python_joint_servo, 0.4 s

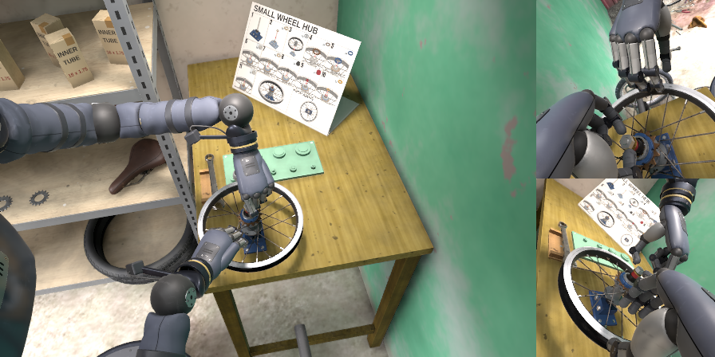R joints 28 11 -68 104 14 -48 20, 404 165 115, 18 29 -94, 50 80 34, 40, tips 15 20 124, 21 75 125, 4 74 126, -12 75 122, -27 77 109. L joints 25 45 -23 92 84 -84 -60, 476 262 133, -7 -2 -100, -17 98 -1, 11, tips 18 -28 107, 18 -64 108, 6 -45 63, -10 -43 56, -22 -42 51. Torso joints 776. Base. Camera 475 -289 897, 6 63 -77, 98 -17 -6
right.servo_j([0.485, 0.199, -1.191, 1.819, 0.243, -0.840, 0.346])
right.gripper.move(0.040)
right.move_thumb(0.015, 0.020, 0.124)
right.move_index(0.021, 0.075, 0.125)
right.move_middle(0.004, 0.074, 0.126)
right.move_ring(-0.012, 0.075, 0.122)
right.move_little(-0.027, 0.077, 0.109)
left.servo_j([0.434, 0.777, -0.395, 1.608, 1.470, -1.471, -1.042])
left.gripper.move(0.011)
left.move_thumb(0.018, -0.028, 0.107)
left.move_index(0.018, -0.064, 0.108)
left.move_middle(0.006, -0.045, 0.063)
left.move_ring(-0.010, -0.043, 0.056)
left.move_little(-0.022, -0.042, 0.051)
torso.move(0.776)
base.move(0.000, 0.000, 0.000)

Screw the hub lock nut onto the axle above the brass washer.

right.servo_j([0.484, 0.199, -1.191, 1.818, 0.242, -0.838, 0.346])
right.move_thumb(0.015, 0.019, 0.124)
right.move_middle(0.004, 0.074, 0.125)
right.move_ring(-0.012, 0.074, 0.121)
left.servo_j([0.115, 0.785, -0.206, 1.958, 0.964, -1.156, -0.118])
left.gripper.move(0.012)
left.move_thumb(0.018, -0.027, 0.108)
left.move_index(0.017, -0.065, 0.108)
left.move_middle(0.006, -0.043, 0.073)
left.move_ring(-0.010, -0.041, 0.063)
left.move_little(-0.021, -0.039, 0.056)
